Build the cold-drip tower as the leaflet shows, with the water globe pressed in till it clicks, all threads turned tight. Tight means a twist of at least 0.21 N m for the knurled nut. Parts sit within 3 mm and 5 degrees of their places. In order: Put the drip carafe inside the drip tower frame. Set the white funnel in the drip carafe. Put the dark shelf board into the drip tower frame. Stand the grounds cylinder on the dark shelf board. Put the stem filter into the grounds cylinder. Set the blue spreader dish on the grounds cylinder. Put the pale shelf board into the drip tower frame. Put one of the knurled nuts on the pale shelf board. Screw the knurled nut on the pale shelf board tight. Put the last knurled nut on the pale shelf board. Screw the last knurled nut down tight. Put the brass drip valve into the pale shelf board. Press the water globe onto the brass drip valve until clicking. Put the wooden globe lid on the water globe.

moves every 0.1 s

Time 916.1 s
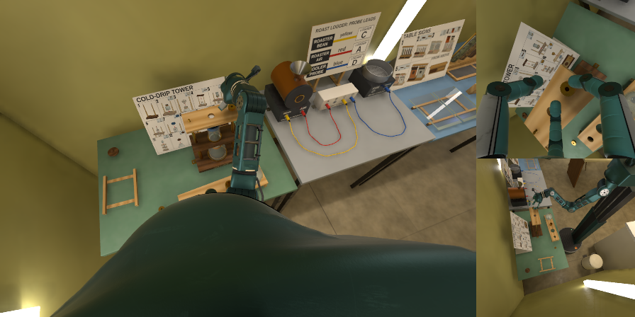C562 R490642392482584551527554420044t500470652i527515652m474515652e499634290

hold
Rt500494500i505503500m495503500
R500499500t500488500i510506500m490506500
Rt500484500i514508500m486508500
R500499500500499500500t500483500i516509500m484509500
R499499500499498498500t500482500i516509500m483510500
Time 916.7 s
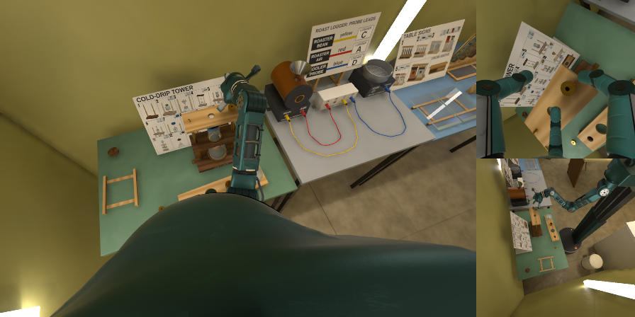C562 R490641392482584551528554421081t500451653i542524652m459524653e499634291

R498500499498496495500t500482500i516509500m483510500
R496501498496493492500t500482500i516509500m483510500
R495501497494490491500t500485500i514508500m486508500
R495501497493489490500
R495501497492488490500
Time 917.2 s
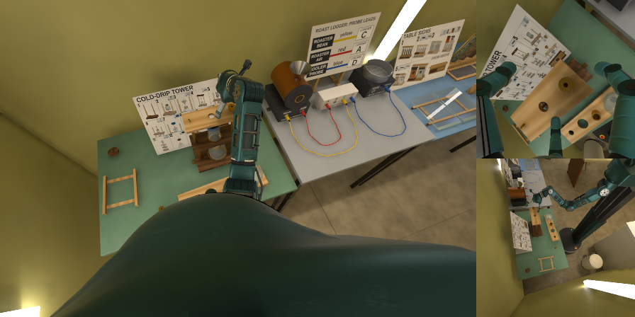C562 R488642390489591540548540422128t500428653i562536653m438536653e498630296

R494502496492488491500i502501500
R494502496492487491500
R494502496491487492500
R494501497491487493500
R495502497490487494500
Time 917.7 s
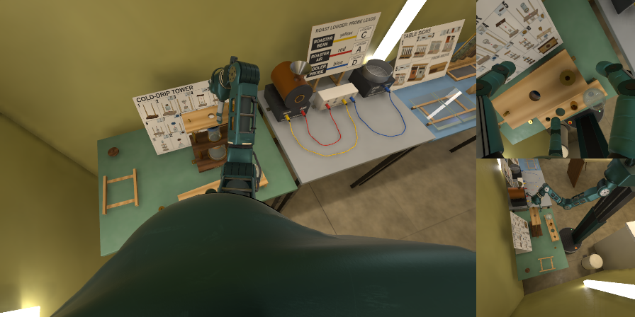C562 R485644388496597523571519432129t500427653i563537653m437536653e497624304

R495502497490487495500
R494502496490486496500
R494502496490486496500
R495506496491487497500
R494510496491488498500
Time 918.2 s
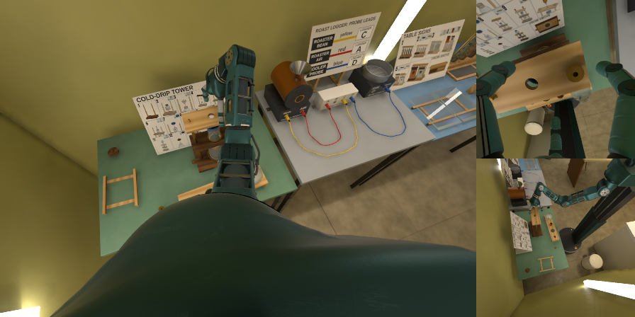C562 R483645385499600505586503449129t500427653i563537653m437536653e496615313

R495514497494492499500
R496516498497496500500
R498512498
hold
hold
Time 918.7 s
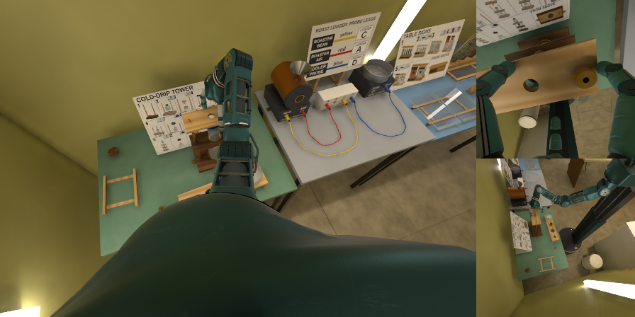C562 R481651384500600499590500456129t500427653i563537653m437536653e495614314

hold
R499499488
R496499477
R490500477
R484500484
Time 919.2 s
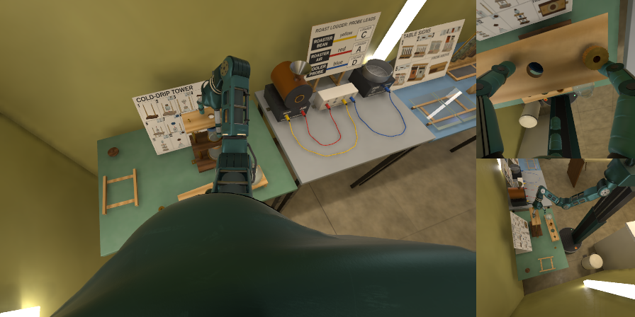C562 R478651376500600500590500456131t500427653i565538652m437536653e494620309

R481500497
R481501510
R486500520
R492501527
R505502524
